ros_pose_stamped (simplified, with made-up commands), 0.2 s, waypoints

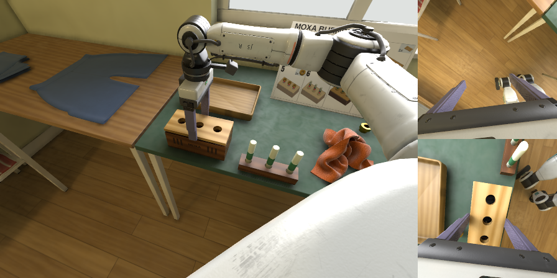R 518 -225 890, 0 0 -100, -66 75 0, 100. L 399 300 1013, 0 0 -100, 0 -100 0, 128. Base. Head -30 48. Camera 138 -40 1288, 58 -34 -74, -50 -87 0
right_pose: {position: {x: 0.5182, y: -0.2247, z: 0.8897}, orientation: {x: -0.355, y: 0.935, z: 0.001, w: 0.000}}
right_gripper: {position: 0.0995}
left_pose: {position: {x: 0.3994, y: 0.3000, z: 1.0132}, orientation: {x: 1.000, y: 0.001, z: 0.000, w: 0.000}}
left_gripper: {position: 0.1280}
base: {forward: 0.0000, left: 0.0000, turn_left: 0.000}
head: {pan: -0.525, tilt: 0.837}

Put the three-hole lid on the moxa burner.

right_pose: {position: {x: 0.5182, y: -0.2249, z: 0.8819}, orientation: {x: -0.355, y: 0.935, z: 0.001, w: 0.000}}
right_gripper: {position: 0.0896}
left_pose: {position: {x: 0.3997, y: 0.2996, z: 1.0136}, orientation: {x: 1.000, y: 0.001, z: 0.000, w: 0.000}}
base: {forward: 0.0003, left: 0.0001, turn_left: 0.000}
